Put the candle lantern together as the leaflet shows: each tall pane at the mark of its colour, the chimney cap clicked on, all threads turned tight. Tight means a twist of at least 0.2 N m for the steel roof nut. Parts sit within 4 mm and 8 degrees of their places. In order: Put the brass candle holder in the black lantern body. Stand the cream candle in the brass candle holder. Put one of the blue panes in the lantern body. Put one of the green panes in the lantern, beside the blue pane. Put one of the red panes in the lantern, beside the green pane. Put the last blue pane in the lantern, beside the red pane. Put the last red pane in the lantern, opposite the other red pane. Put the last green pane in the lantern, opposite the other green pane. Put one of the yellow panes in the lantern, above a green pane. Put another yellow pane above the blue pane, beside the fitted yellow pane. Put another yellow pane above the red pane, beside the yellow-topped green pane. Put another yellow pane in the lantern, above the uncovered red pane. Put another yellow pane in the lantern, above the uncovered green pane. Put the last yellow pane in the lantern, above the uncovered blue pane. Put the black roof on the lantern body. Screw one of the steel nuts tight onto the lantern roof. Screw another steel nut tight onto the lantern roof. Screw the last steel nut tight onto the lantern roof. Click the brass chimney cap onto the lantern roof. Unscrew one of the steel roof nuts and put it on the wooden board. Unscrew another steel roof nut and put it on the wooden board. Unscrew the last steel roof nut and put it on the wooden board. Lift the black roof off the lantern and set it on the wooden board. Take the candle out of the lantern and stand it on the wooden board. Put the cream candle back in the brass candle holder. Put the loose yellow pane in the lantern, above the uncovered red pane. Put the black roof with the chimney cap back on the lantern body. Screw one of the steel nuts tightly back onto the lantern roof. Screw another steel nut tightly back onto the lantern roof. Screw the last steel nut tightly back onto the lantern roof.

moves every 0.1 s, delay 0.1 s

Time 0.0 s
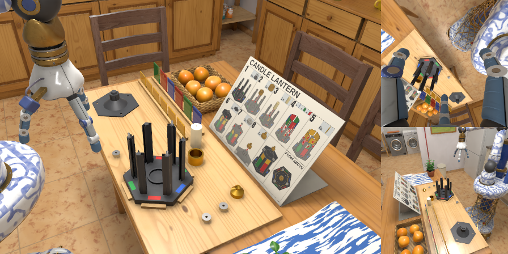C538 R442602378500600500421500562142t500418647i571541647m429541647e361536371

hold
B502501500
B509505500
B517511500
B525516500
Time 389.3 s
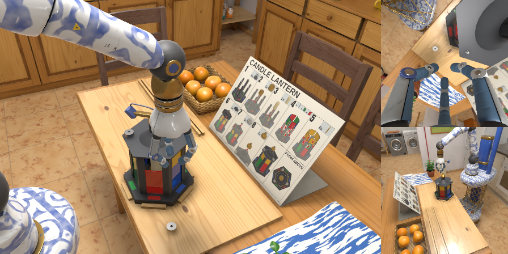C538 R492631394504600501576496565029t500478646i519511647m481511646e423536359

R501470543500537501500
R501475546500537501500
R500483549500538501500
R500491552500538501500
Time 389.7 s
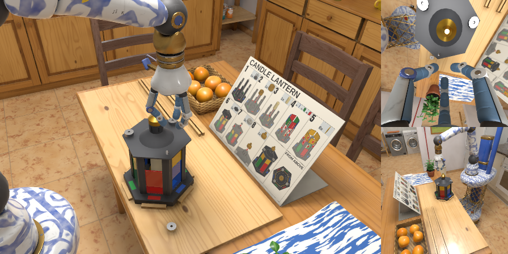C538 R491617412503600499599497515029t500478646i519511647m481511646e426538366

R500499553500537501500
R500508550500534501500
R499524537501528501500
R499538522501521500500
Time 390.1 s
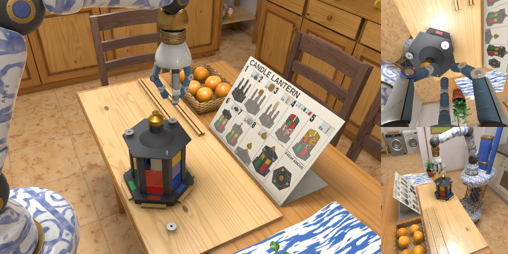C538 R490616434500600497592499460029t500478646i519511647m481511646e432545381

R500543510501512500500
R500541503
R500530500
R500518499500500499500
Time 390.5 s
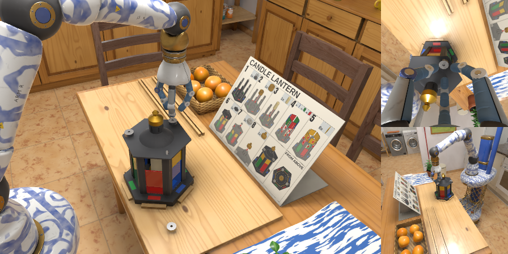C538 R490633440498600498582500443029t500478646i519511647m481511646e434550388

R500508500
R500502500
hold
hold
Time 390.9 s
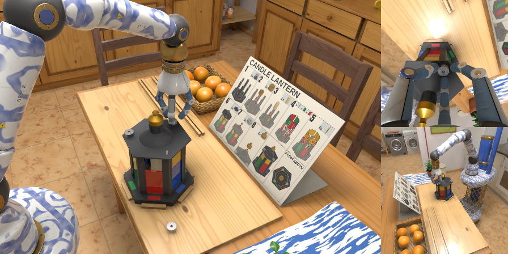C538 R490638440499600498582499443029t500478646i519511647m481511646e435551389

hold
R498503499
R497506499t500502500i497498500m502499500
R498505499t500505500i495497500m504498500
R500503500
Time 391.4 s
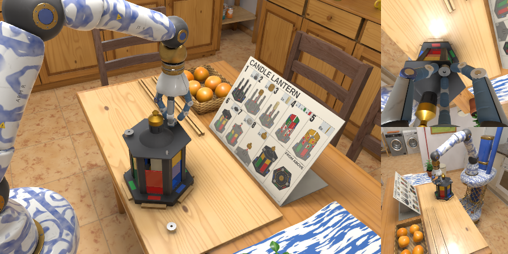C538 R489639440499600498582500443028t500478646i519511647m481511646e434551389

R500501500t500502499i496498498m503498499
R500501500t500508496i488493493m511493494
Rt500513493i482490489m518490489
R500500500500499500500t500514493i481489488m519489488
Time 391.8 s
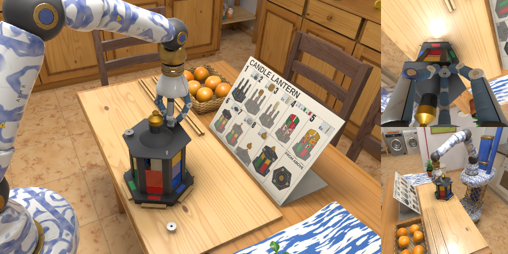C538 R489640440499600498582499443020t500482646i515509646m483509646e434551389

R500500500500493500500t500517491i477487485m523488486
R500500500500487501500t500519490i475485483m525487484
R500499500501484501500t500519489i474484482m527487483
R500499500501483501500t500519489m527489482
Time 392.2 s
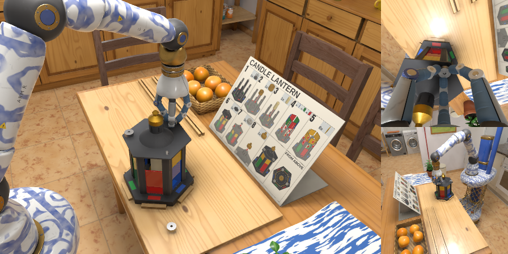C538 R489641440499600498589500454018t500483645i514510645m483507645e435551389

R499499500500483500500i477482483m528490483
R500499500500482500500m529492483
R500499500500481501500i478479482
R500499500500479501500i478477482m531494482
